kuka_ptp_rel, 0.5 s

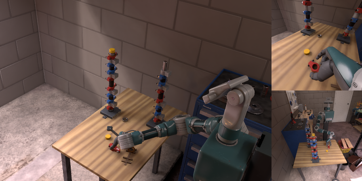R joints 52 22 -73 84 10 -97 145, 635 -98 43, 49 9 -86, 19 -98 0, 34, tips 15 12 125, 15 79 126, 6 43 74, -10 40 66, -21 39 60. Torso joints 647. Base. Camera -70 888 1248, 42 -71 -57, -83 -55 6

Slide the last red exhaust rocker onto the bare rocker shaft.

PTP_REL {A1 -1.05, A2 -0.95, A3 -0.14, A4 -2.37, A5 -0.91, A6 1.13, A7 1.14}
